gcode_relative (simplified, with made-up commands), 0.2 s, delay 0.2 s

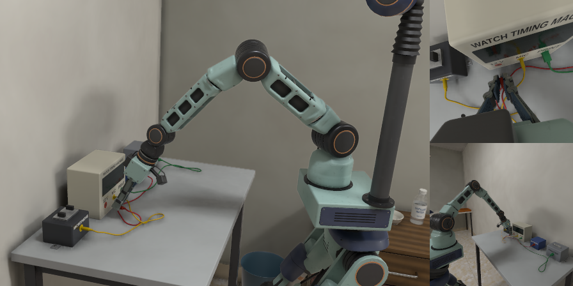R 680 -29 55, 46 -12 -88, -25 -97 0, 10. Base. Camera 451 1368 727, -4 -95 -31, -100 3 6

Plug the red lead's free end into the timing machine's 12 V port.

G91 G1 X6.9 Y14.1 Z-5.6 A-0.1 B0.0 C6.3 S0.4
